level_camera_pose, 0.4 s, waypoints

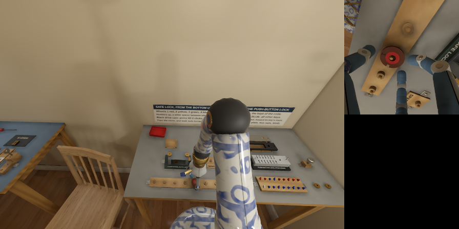R 131 771 374, 0 100 1, 4 -1 100, 51, tips 0 -58 147, 18 11 147, -18 11 147. Base. Camera 806, 0 64 77, 100 0 0
R533693343500600501504499600051t500500500i500500500m500500500 B500500500

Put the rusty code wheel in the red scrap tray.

R533696344501600500503500600050
